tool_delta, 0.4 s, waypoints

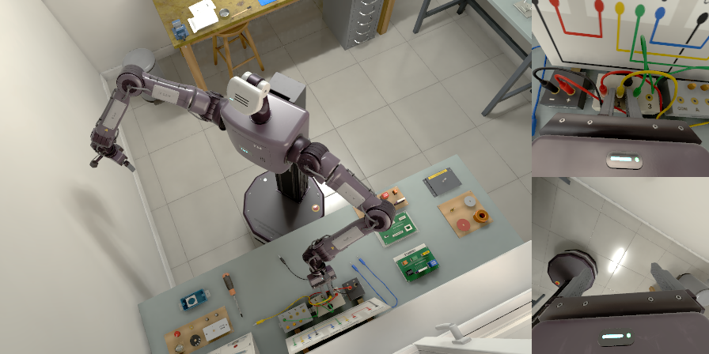R -804 1517 733, 0 100 0, -84 0 54, 110. L 118 1673 150, 32 65 -69, -91 0 -41, 18. Base. Camera 1729, -8 92 39, 100 9 0

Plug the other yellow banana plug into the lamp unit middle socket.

R500500501500500500500 L500500494500500499508 B500500500
